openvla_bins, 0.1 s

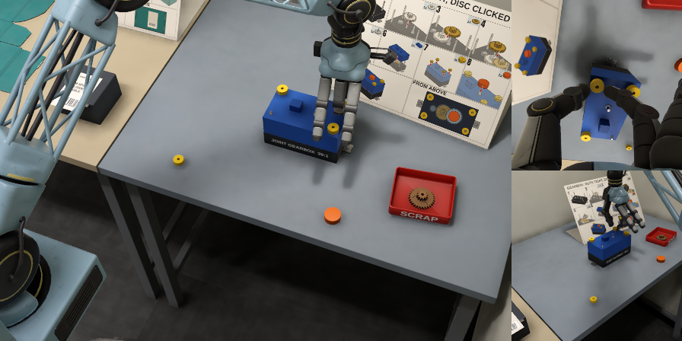R 191 -159 1548, 7 59 80, -26 79 -56, 21, tips 0 -23 176, 30 124 158, 0 22 178, -30 126 156. Base. Camera 1291, -6 -59 -80

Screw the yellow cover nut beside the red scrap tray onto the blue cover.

114 126 121 126 110 104 43 128 126 128 128 128 128 128 130 129 128 128 128 128 128 128
